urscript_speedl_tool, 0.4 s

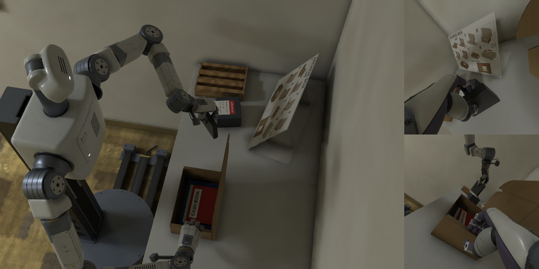R -94 1707 614, 9 90 42, 17 -43 89, 26, tips 15 26 124, 21 67 125, 4 66 125, -12 67 122, -28 69 109. L -15 1602 1059, 7 100 1, -87 6 -48, 16, tips 15 -32 124, 23 -62 125, 6 -62 124, -10 -42 56, -22 -42 51. Camera 1793, -2 85 52, 100 3 0

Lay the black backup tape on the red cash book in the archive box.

speedl(in_tool([0.000, 0.000, 0.000, 0.00, 0.00, 0.00]), a=5) # right
rq_move(192) # right
set_thumb([0.000, 0.000, 0.000]) # right
set_index([0.000, 0.000, 0.000]) # right
set_middle([0.000, 0.000, 0.000]) # right
set_ring([0.000, 0.000, 0.000]) # right
set_little([0.000, 0.000, 0.000]) # right
speedl(in_tool([0.189, 0.142, -0.006, 0.12, 0.07, 0.52]), a=5) # left
rq_move(252) # left
set_thumb([0.000, 0.000, 0.000]) # left
set_index([0.000, 0.000, 0.000]) # left
set_middle([0.000, 0.000, 0.000]) # left
set_ring([0.000, 0.000, 0.000]) # left
set_little([0.000, 0.000, 0.000]) # left
